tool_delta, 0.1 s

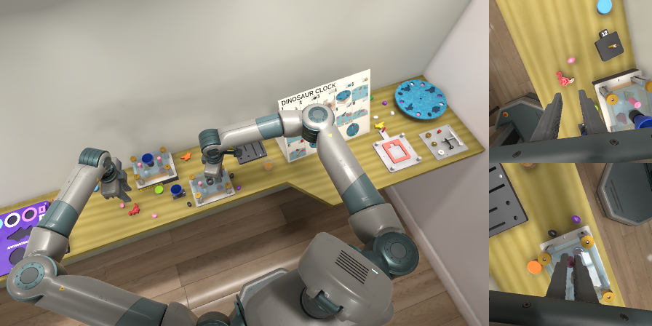R -130 1103 522, 0 100 0, -19 0 -98, 11. L -459 1052 433, 0 100 0, -16 0 99, 31. Base. Camera 2041, -3 88 47, 100 3 0

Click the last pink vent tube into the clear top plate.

R500500506500500500489 L500500501 B500500500
